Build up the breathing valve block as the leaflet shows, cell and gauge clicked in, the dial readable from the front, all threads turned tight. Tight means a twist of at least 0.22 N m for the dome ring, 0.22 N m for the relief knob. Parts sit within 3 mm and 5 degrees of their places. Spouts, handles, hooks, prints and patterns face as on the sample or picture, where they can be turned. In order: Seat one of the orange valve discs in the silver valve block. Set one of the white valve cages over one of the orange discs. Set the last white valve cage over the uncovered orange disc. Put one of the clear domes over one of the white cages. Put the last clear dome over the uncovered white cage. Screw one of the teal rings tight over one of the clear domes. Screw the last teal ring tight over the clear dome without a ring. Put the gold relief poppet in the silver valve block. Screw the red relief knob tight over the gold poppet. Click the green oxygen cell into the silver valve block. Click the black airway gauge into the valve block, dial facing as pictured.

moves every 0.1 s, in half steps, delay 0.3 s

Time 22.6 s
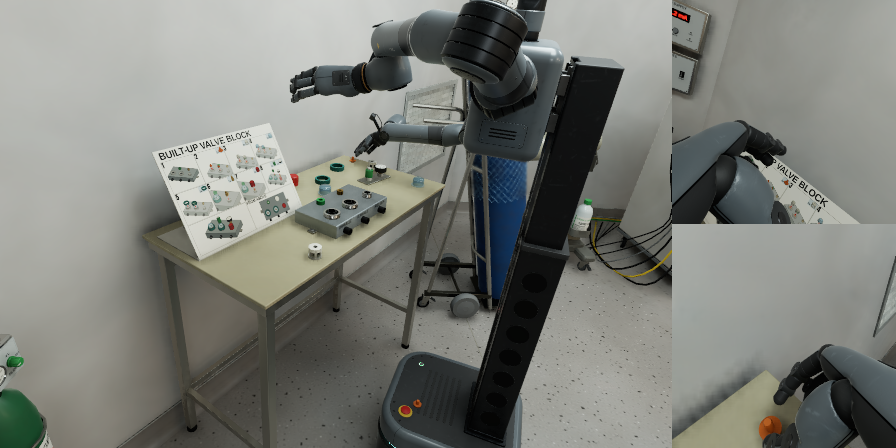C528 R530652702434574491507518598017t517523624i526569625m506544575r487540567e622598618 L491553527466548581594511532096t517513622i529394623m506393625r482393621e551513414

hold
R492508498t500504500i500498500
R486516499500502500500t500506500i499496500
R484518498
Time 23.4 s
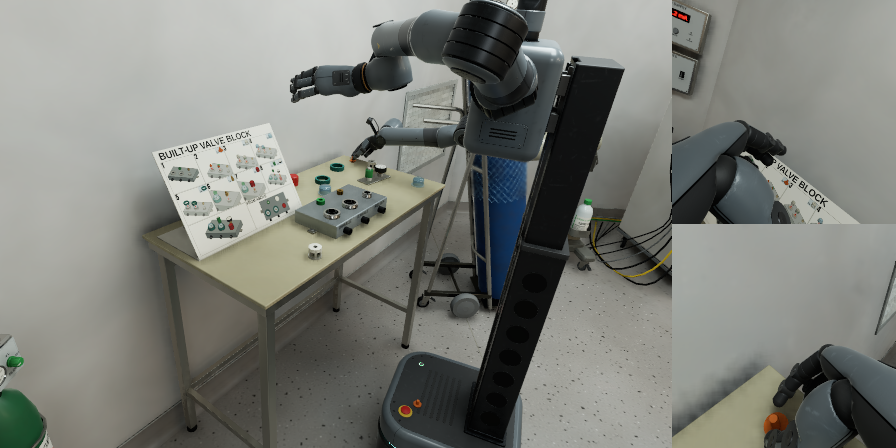C528 R527656702434575492508518598010t517528624i525565625m506544575r487540567e618598617 L491553527466548581594511532096t517513622i529394623m506393625r482393621e551513414

Rt501505499i500496499m500500498r500500498
Rt500501500i500499500m500501500r500499500
Rt500503501i500497501m500500501
Ri500499501
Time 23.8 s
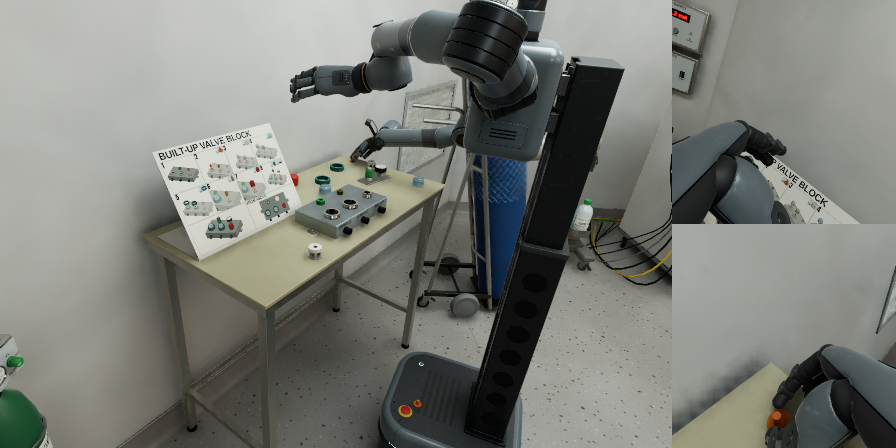C528 R526657702434574492508518598008t517530623i525564624m506544575r487541566e617598617 L491552527466548581594511532096t517513622i529394623m506393625r482393621e551513414

Rt500504500i500496500
Rt500506500i500495500
Rt500506500i500495500
Rt500501500i500499500
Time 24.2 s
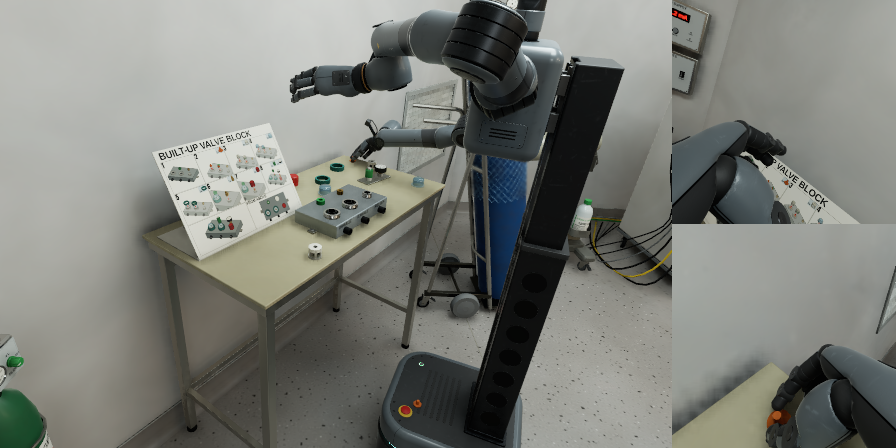C528 R526657702434575492508518598004t517533624i525561625m506544575r487540566e617598617 L491552527466548581594511532096t517513622i529394623m506393625r482393621e551513414

Rt501504498i500496498m500500499
Rt501508496i499492496m500500497r500500497
Rt501509497i499491497
Rt501509497m500500497r500500497
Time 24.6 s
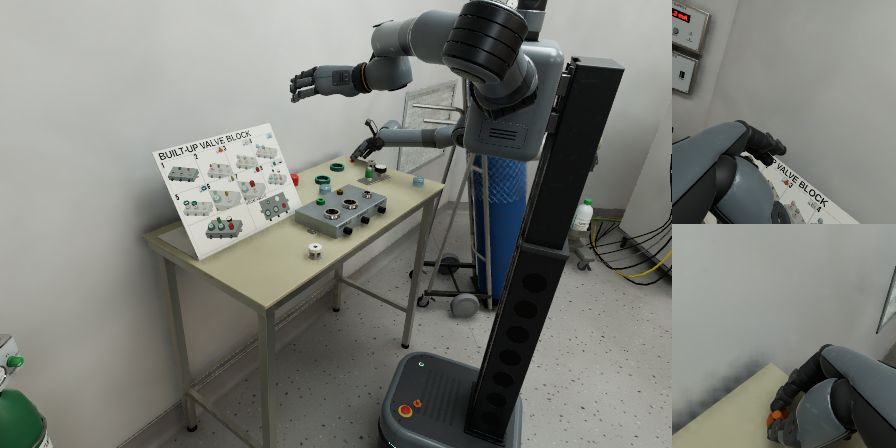C528 R526657702434574492508518598000t517536625i525559626m506544575r487540566e617598617 L491552527466548581594511532096t517513622i529394623m506393625r482393621e551513414

Rm500500497r500500497
Rm500500497r500500497
Rm500500497r500500497
hold
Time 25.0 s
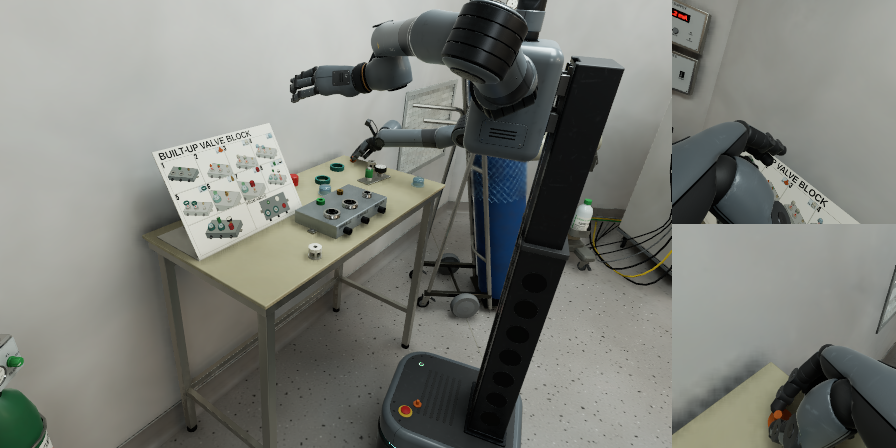C528 R526657702434574492508518598000t516537623i524558625m506544572r487540563e617598617 L491552527466548581594511532096t517513622i529394623m506393625r482393621e551513414

R500498500t503508498i499491497m500500497r500501497
R500488500
R500474498
R498460481m500500497r500501499
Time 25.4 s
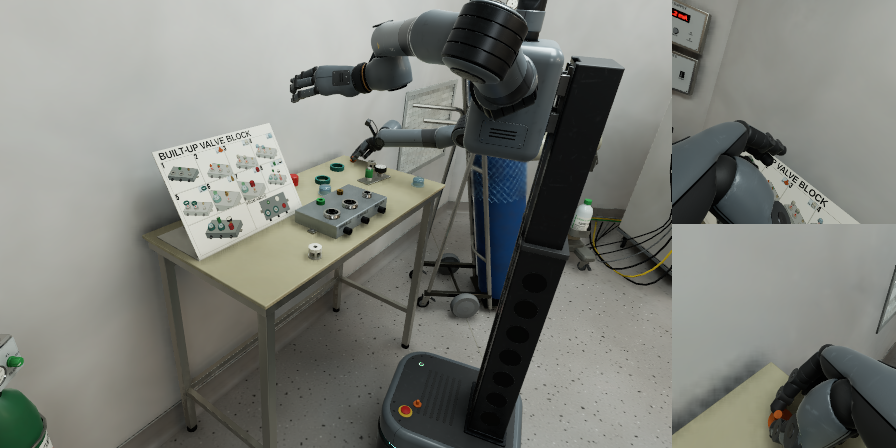C528 R526657702434575492508518598000t516537623i524558625m506544568r487540560e617598617 L491552527466548581594511532096t517513622i529394623m506393625r482393621e551513414

R497454460
R496458433500498500500e542518473
R493466410500496500500m500501499r500501499e544520463
R494476400498496500500
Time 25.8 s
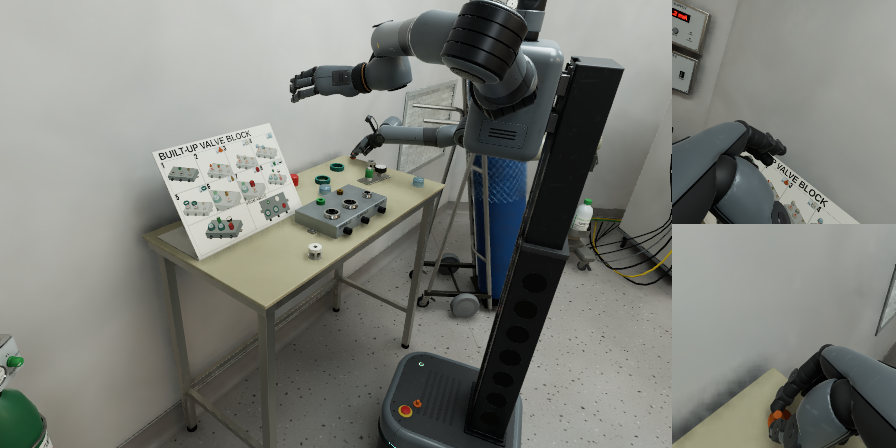C528 R526652700434575492508518598000t516537623i524558625m506544566r487541558e620599617 L491553527466548581594511532096t517513622i529394623m506393625r482393621e551513414

R492482397498494500500
R492486397500494500500
R492490397500494500500
R492492397e522514452
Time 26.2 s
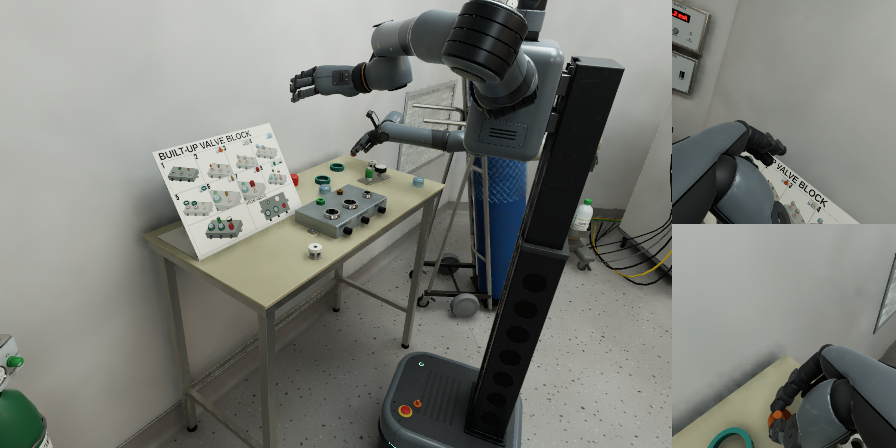C528 R526644683434575491506518598000t516537623i524558625m506545563r487542557e629604609 L491552527466548581594511532096t517513622i529394623m506393625r482393621e551513414

R492490397498494500500
R492490397498494500500
R492490397498494500500
R492490397e522502468
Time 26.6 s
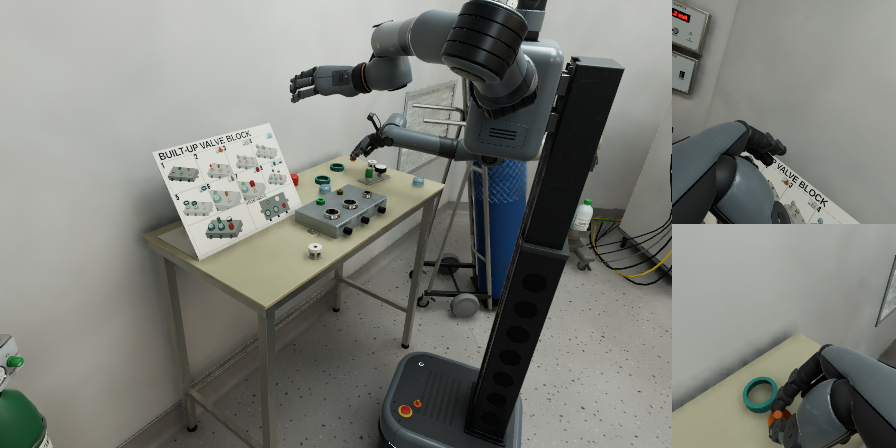C528 R524641660435575489503518598000t516537623i524558625m506545563r486542557e634608597 L491553527467548581594511532096t517513622i529394623m506393625r482393621e551513414

R492490397500496502500e527498484
R494492398498494500500e521500480
R494490400498494500500e516498492
R492490397498494500500e513498489
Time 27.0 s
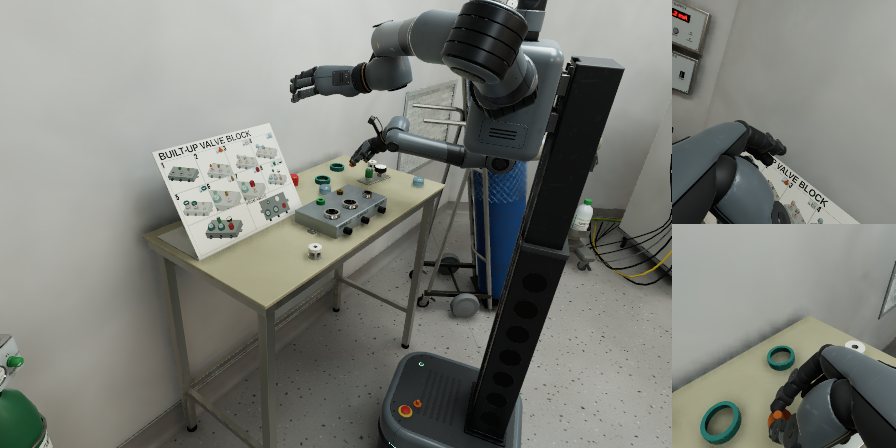C528 R523638634435575486500518598000t516537623i524558625m506545563r486542557e640609586 L491552527466548581594511532096t517513622i529394623m506393625r482393621e551513414

R492490397e507500479
R492490399500496500500t503507498i499492497e503500495
R492490399500494502500t503504499i499495498m500500501r500500501e499502494
R494492400498494501500t503505499i499494498e495502497
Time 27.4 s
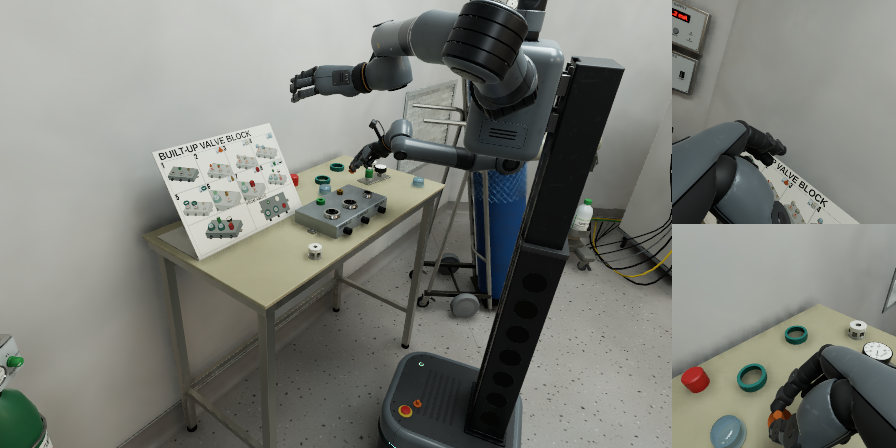C528 R522636612436575483496519598000t516537623i524558625m506545563r486542557e642609583 L491552527466548581594511532096t517513622i529394623m506393625r482393621e551513414

R494494398498494500500t503504499i500495498m500499502r500500502e487502501
R493496402t502506499i499494498e480504507
R492502407498496500500t502507498e474504506
R494512422t501508498i499492497r500500499e476504505
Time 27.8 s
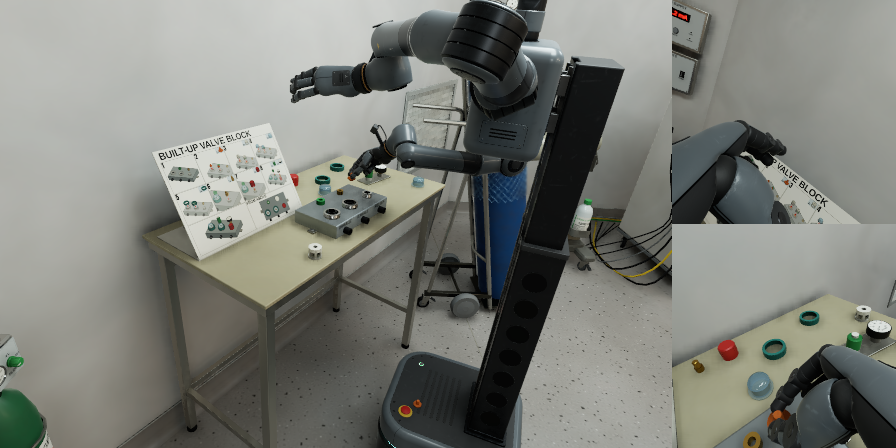C528 R520633589436574481493519598000t517536624i524558625m506545564r486542557e641609582 L491552527466548581594511532096t517513622i529394623m506393625r482393621e551513414

R496518441m500501499e478502513
R498518465e485500513
R499518485t502509497i499492497m500501498r500500499e495500505
R501510496
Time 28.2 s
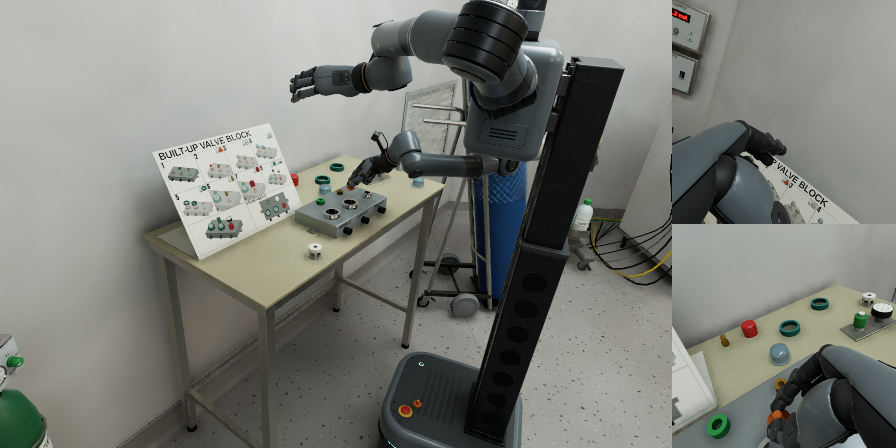C528 R519634572437575479491520598000t518536624i524558625m506544565r487542558e637610583 L491552527466548581594511532096t517513622i529394623m506393625r482393621e551513414

R500504498
Ri499491497
hold
hold
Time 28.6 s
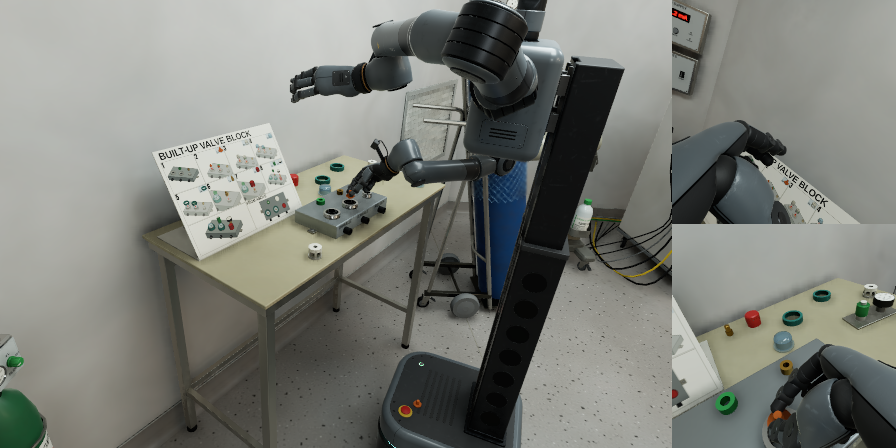C528 R519637567437574479491520598000t517537623i524558625m506545563r486542557e635610584 L491553527466548581594511532096t517513622i529394623m506393625r482393621e551513414

R500506502502500500500
R501514502
R501522502
R500528502
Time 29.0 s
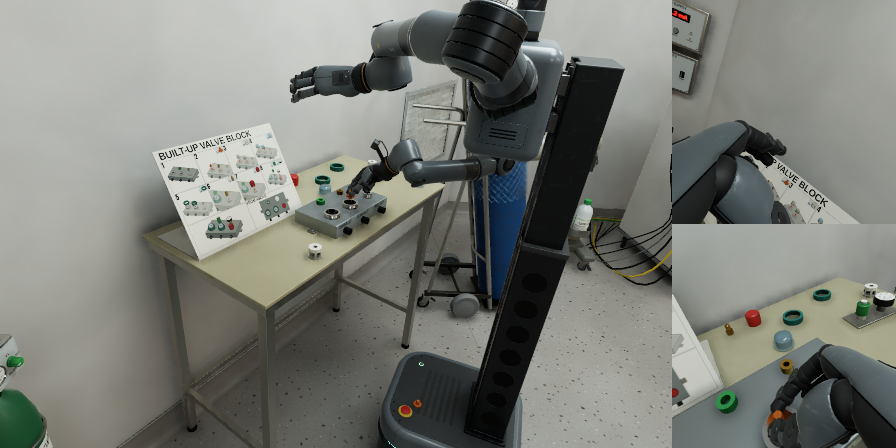C528 R519638567437575479490519598000t517536623i524558625m506545563r486542557e635610584 L491552527466548581594511532096t517513622i529394623m506393625r482393621e551513414

R500524502
R500514500
hold
hold
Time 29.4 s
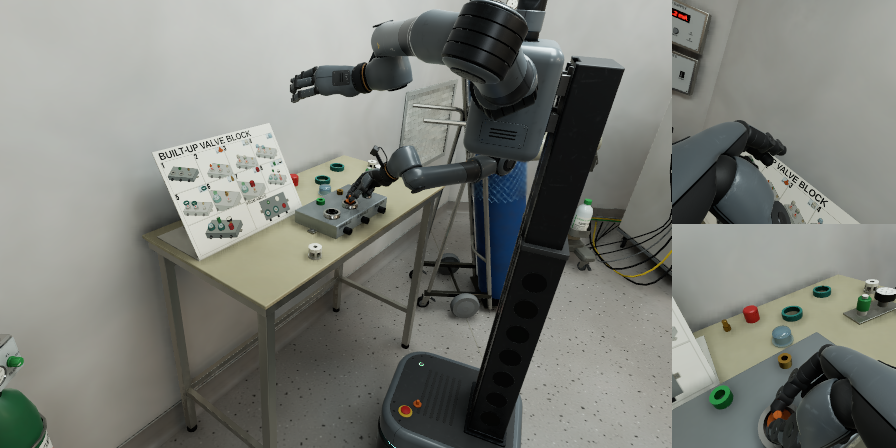C528 R519643567437575479490519598000t517536623i524558625m506545563r486542557e635610584 L491552527466548581594511532096t517513622i529394623m506393625r482393621e551513414

hold
R500500500t501504499i500495499
R500502500t500499500i500499500
Ri500501500
Rt500499500i500502500
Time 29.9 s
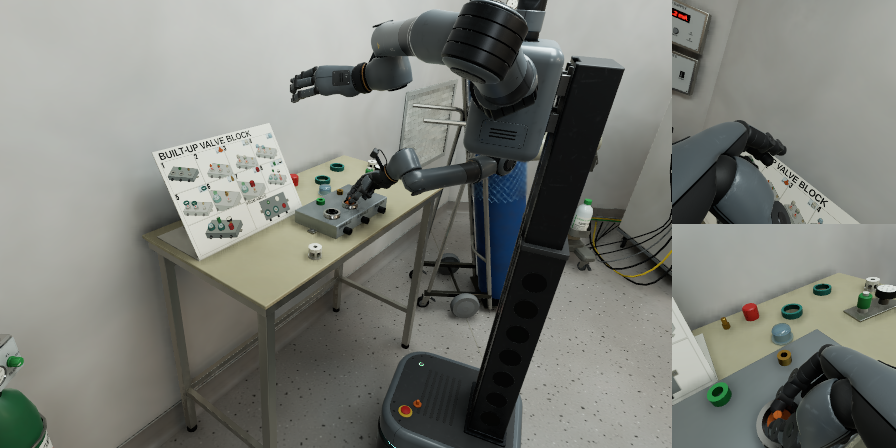C528 R519644567437575479490519598000t517536623i524558625m506545563r486542557e635610584 L491552527466548581594511532096t517513622i529394623m506393625r482393621e551513414

Rt500498500i500503500
R502498500t500497500i500503500 L500498500
R506488501t500490500i501508500m500499504r500499504 L500488500
R510476502t500486500i501509500m500498507r500499505 L500476500501500502500
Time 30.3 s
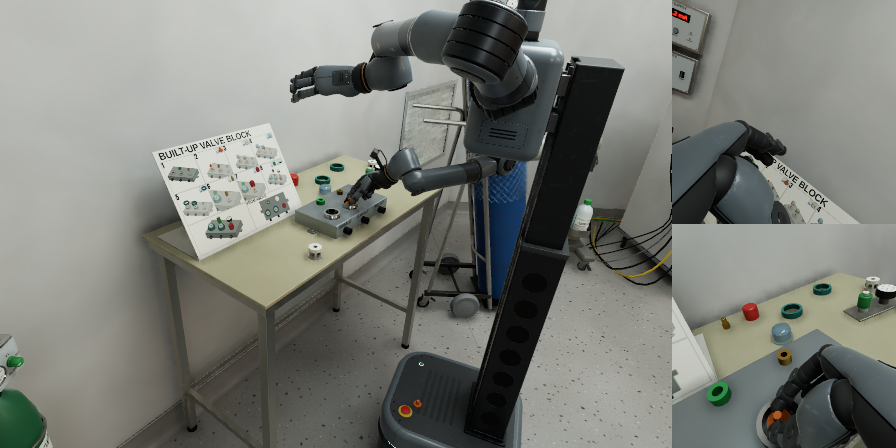C528 R519644567437574479490519598001t517535624i525559625m506545563r486542557e635610584 L491552527466548581594511532096t517513622i529394623m506393625r482393621e551513414

R521462499t500491500m500498507r500499505e515496508 L500464500504500507500
R535454492500498500500t500496500m500500507r500499505 L500456500507500512500
R557460479502490499500r500499505 L500452500507500512500
R574472465505482497500t500501500m500501503 L500450500507500512500
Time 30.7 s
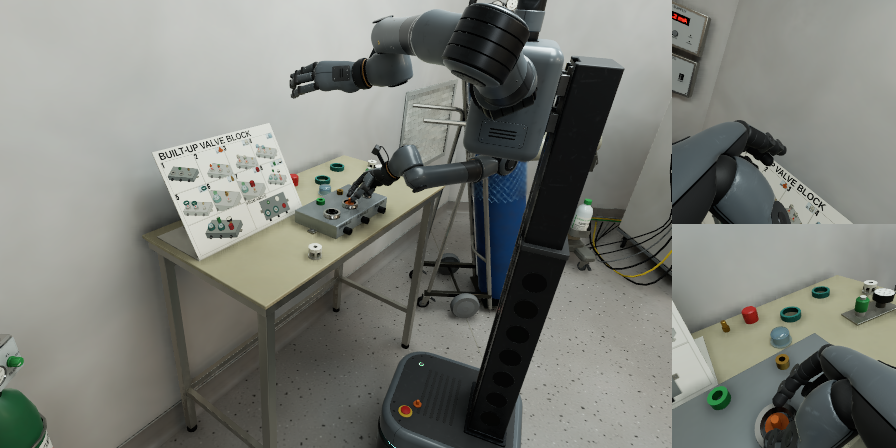C528 R522639567437575479490519598017t517523624i525569625m506543569r487541561e637610585 L491548527465546582594513533096t517513622i529394623m506393625r482393621e552515412

R584486452503476497500m500500502e568478525 L502450500509500514500e507500496
R586496449503472495500r500500501e566472533 L501452502509500514500
R585508449505470495500e562468534 L500454502507500512500
R581518446505470495500e554466532 L498452501507500512500
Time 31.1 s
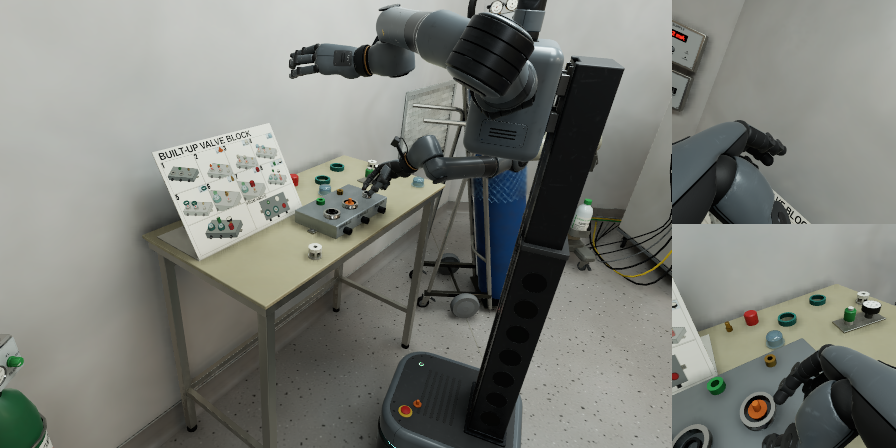C528 R537633560441576474479517596018t517523624i526570625m506544574r487540566e650606588 L490536527461537584592520534096t517513622i529394623m506393625r482393621e554517411

R575532446505470495500e542468531 L498452501509500513500
R566548448505470495500e530474530 L498452500509500513500
R557566450506470493500e514482526 L498452500507500512500
R546576456504470493500e501490523 L500454502505500512500
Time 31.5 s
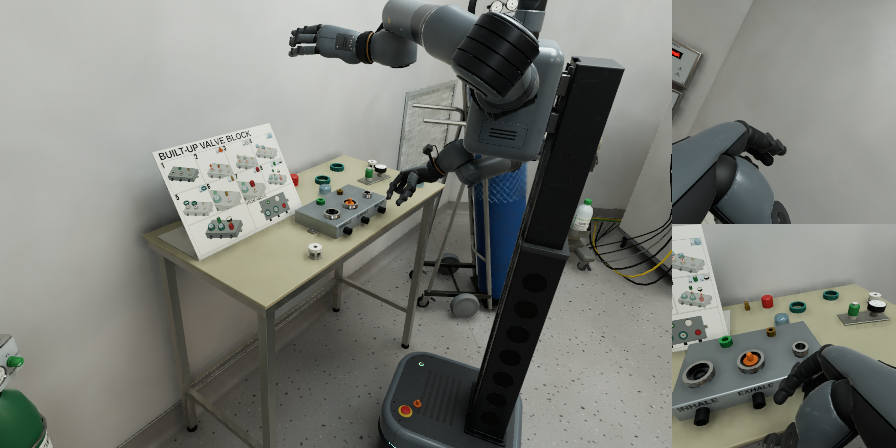C528 R555637548451580465459514590017t517523624i526570625m506544575r487540567e662599595 L490526528458529586590527535096t517513622i529394623m506393625r482393621e554517410

R539582458503472495500e491498518 L500466502504500507500
R537584459505472495500 L498478501
R537584458505470495500
R537582458506470493500
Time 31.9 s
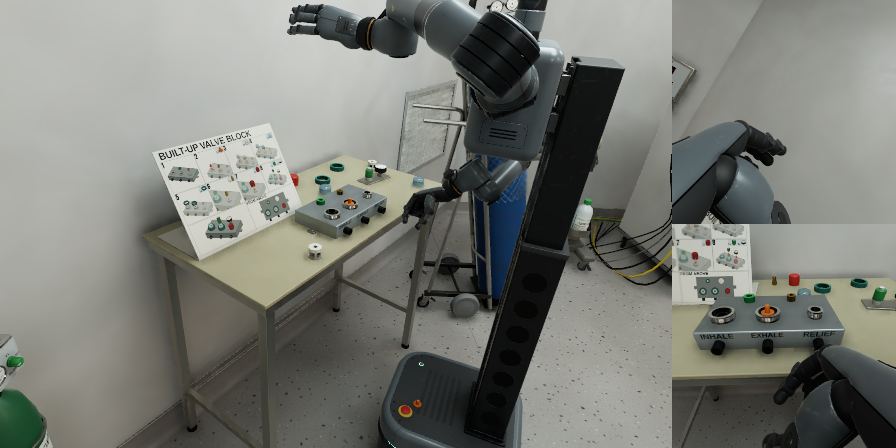C528 R567653538462583459440512579017t517523624i526570625m506544575r487540567e663597600 L490516528456522587588532536096t517513622i529394623m506393625r482393621e554517410

R537584458506470493500e475514500
R537584458503470495500e472516497
R537582459503474495500e474516490 L500500500
R534576461503478495500e474518481
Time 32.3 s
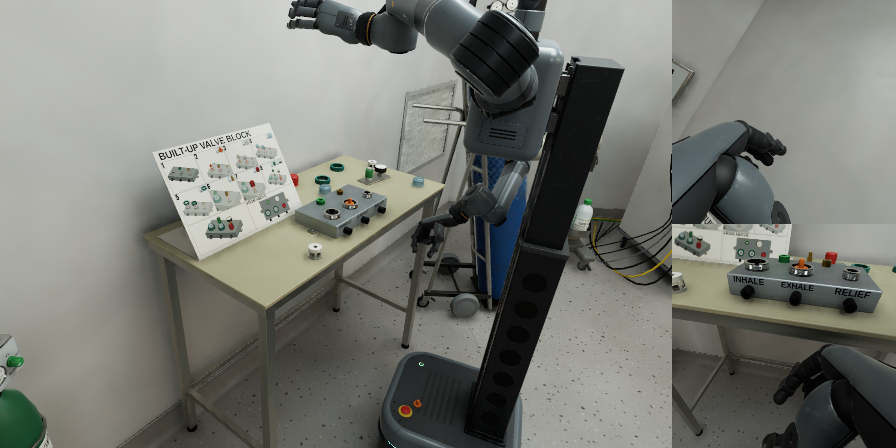C528 R574669529474586456426512567017t517523624i526570625m506544575r487540567e660598600 L490515528456521587588532536096t517513622i529394623m506393625r482393621e554517411

R529566466503484497500
R525552473500492498500
R519534482
R511520490
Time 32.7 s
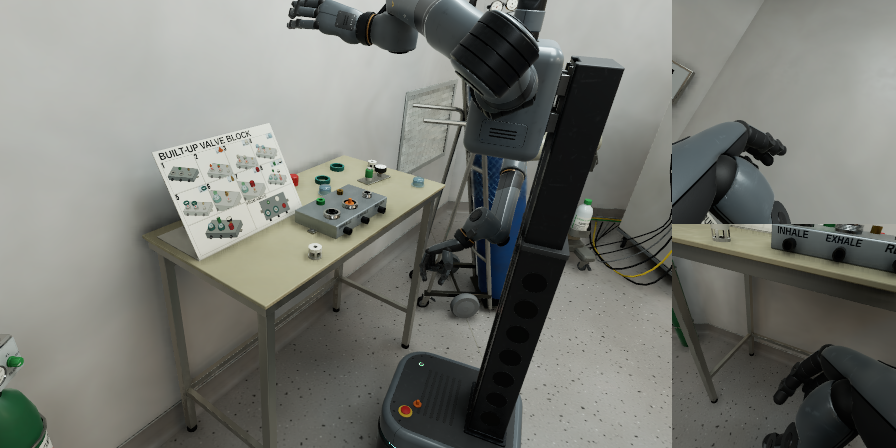C528 R583689520485588455415512551017t517523624i526570625m506544575r487540567e653603596 L490515528456521587588532536096t517513622i529394623m506393625r482393621e554517410

R505510495
hold
hold
hold
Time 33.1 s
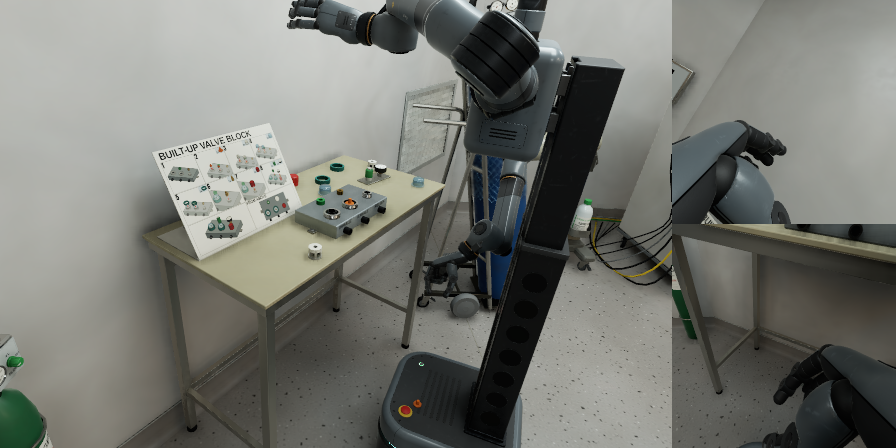C528 R586694517486588455415513550017t517523624i526570625m506544575r487540567e652604593 L490515528456521587588532536096t517513622i529394623m506393625r482393621e554517410

R500500502
R500506502e498506501 L500506500e500504500
R500512500e498514501 L500512500e500512500
R500518500e500522500 L500518502e500520502
R498524500e500526500 L500524500e500526502
R500532500e500532500 L500532500e500532500
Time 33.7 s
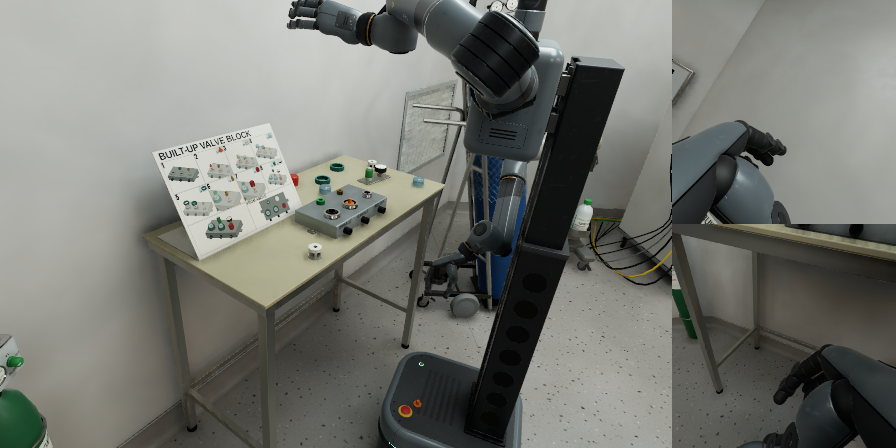C528 R586695517486588455415513550017t517523624i526570625m506544575r487540567e652605593 L490515528456521587587532536096t517513622i529394623m506393625r482393621e554517410

R500538500e500538500 L500538500e500536500
R500542500e500542500 L500544500e500540500
R500546500e499544498 L500548500e500542500
R500550500e497544497 L500550500e500542500
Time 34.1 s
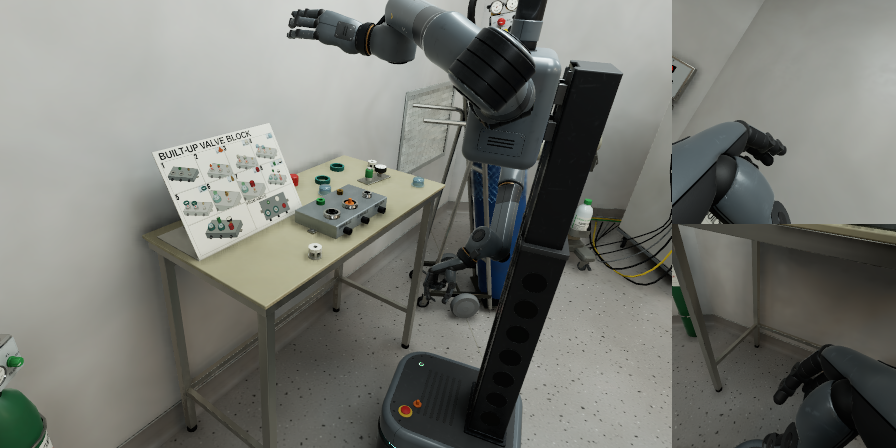C528 R586700517486588455415513550017t517523624i526570625m506544575r487540567e652610593 L490521528456521587587532536096t517513622i529394623m506393625r482393621e554523410

R500546500e497542497 L500546500e498542500
R500540500e500540500 L502540500e498540500
R500538500e500540500 L502538500e500538500
R500540500e500540500 L500538500e500538500
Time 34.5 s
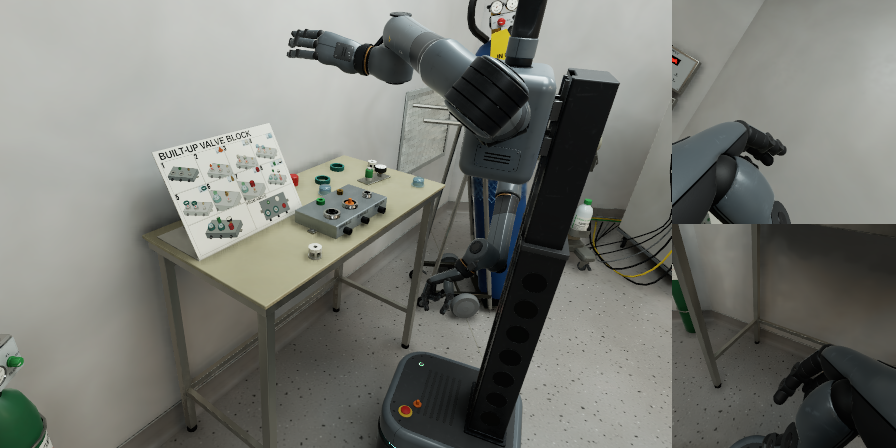C528 R586712517486588455415513550017t517523624i526570625m506544575r487540567e651622592 L490533528456521587588532536096t517513622i529394623m506393625r482393621e554534410

R500540502e500540500 L500540500e500540500
R500538502e502540500 L500540500e500540500
R500540500e500540500 L500540500e500540500
R500538500e500540500 L500538500e498540501
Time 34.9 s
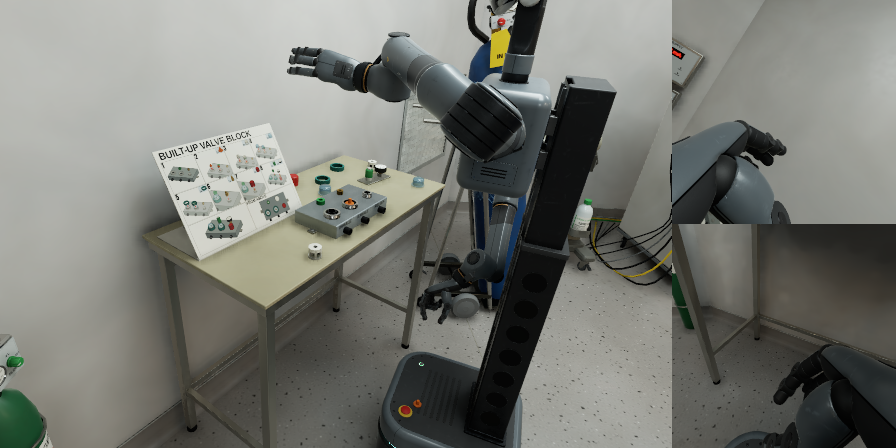C528 R586721517486588455415513550017t517523624i526570625m506544575r487540567e651631592 L490541528456521587587532536096t517513622i529394623m506393625r482393621e555543410

R500540500e500540500 L500540500e498540501
R502540500e500540500 L500540500e500540500
R500540500e500540500 L500538500e500538500
R500538500e500540500 L500538500e500538500
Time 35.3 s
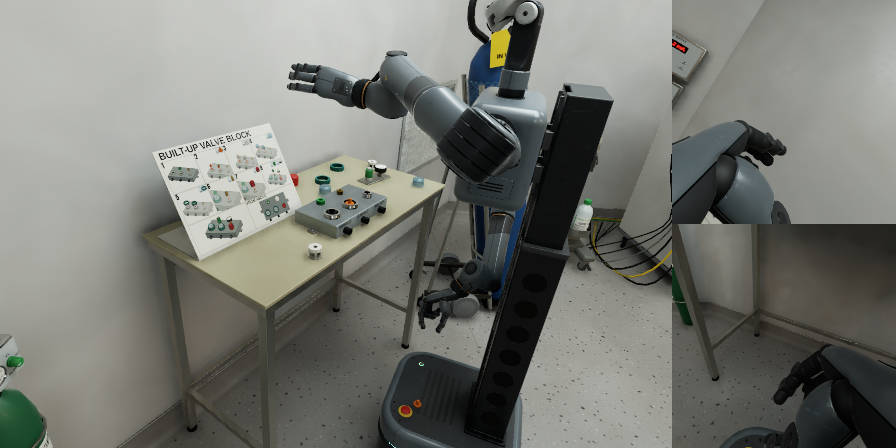C528 R586729517486588455415513550017t517523624i526570625m506544575r487540567e651640592 L490550528456521587587532536096t517513622i529394623m506393625r482393621e554552410

R500538500e500540500 L500538500e500540502
R500538500e502540500 L500538500e498540500
R500538500e500540500 L500538500e500540500
R500542500e498540500 L500542500e500540500
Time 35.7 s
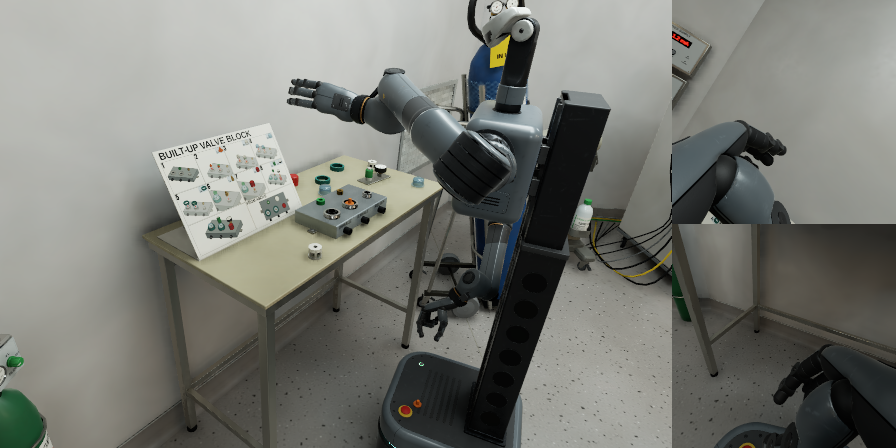C528 R586738517486588455415513550017t517523624i526570625m506544575r487540567e651648592 L490559528456521587587532536096t517513622i529394623m506393625r482393621e555560410

R500542500e498540500 L500542500e500540500
R500540500e500540500 L500540500e500538500
R500538500e502540500 L502538500e500538502
R500538500e502540500 L502538500e498540501
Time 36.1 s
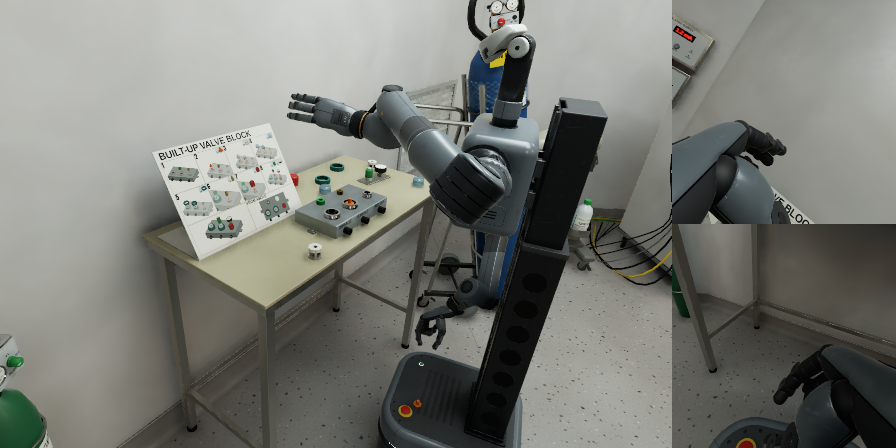C528 R586747517486588455415513550017t517523624i526570625m506544575r487540567e651657592 L490568528456521587588532536096t517513622i529394623m506393625r482393621e554569410

R500538500e502540500 L500538502e498540500
R500540500e500540500 L498542500e500540500
R500540500e500540500 L500540500e500540500
R500540500e500540500 L502540500e500540500
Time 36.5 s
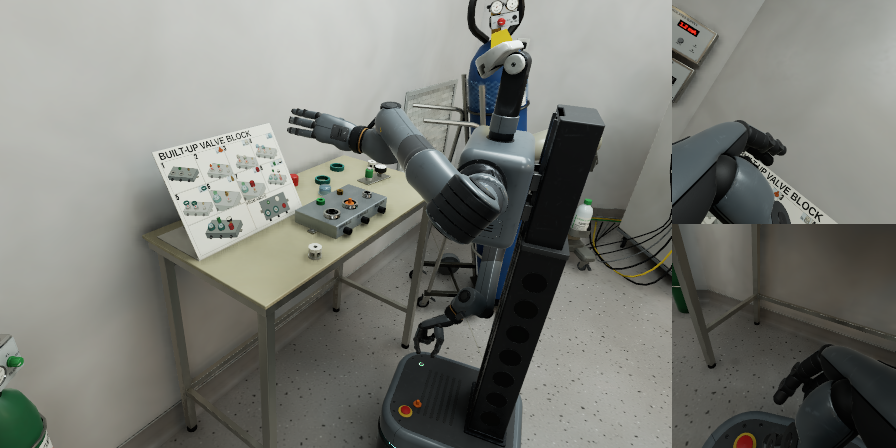C528 R586756517486588455415513550017t517523624i526570625m506544575r487540567e651666592 L490577528456521587587532536096t517513622i529394623m506393625r482393621e554578410

R500538500e500540500 L500538500e500540500
R500540500e500540500 L500538500e500540500
R500540500e500540500 L500540500e500540500
R500538500e500540500 L500540500e500540500
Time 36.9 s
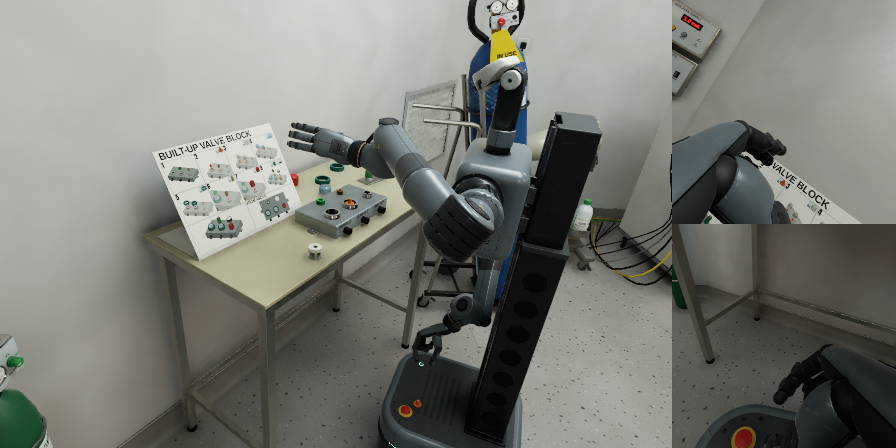C528 R586765517486588455415513550017t517523624i526570625m506544575r487540567e651675592 L490586528456521587588532536096t517513622i529394623m506393625r482393621e554587410

R500540500e500540500 L500542500e500540500
R502540500e500540500 L500540500e500540500
R500538500e500540500 L500538500e500540500
R500540500e500540500 L500540500e500540500
